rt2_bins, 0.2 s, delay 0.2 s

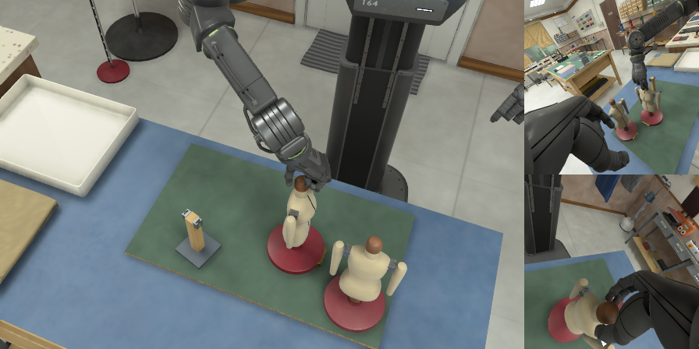R 531 -139 289, 8 -22 -97, -31 92 -23, 35, tips 12 15 105, 20 63 105, 5 63 105, -8 34 55, -18 33 50. L 433 189 465, -18 -26 -95, -82 57 0, 24, tips 12 -14 104, 13 -64 106, 5 -37 62, -8 -34 56, -18 -33 50. Base. Camera 1134 -91 1149, -57 -12 -81, -20 98 0

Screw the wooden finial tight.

0 128 127 128 127 128 207 145 128 128 128 128 128 128 128 128 128 128 128 128 128 128 128 128 128 128 128 128 128 178 128 128 128 128 128 128 128 128 128 128 128 128 128 128 128 128 128 128
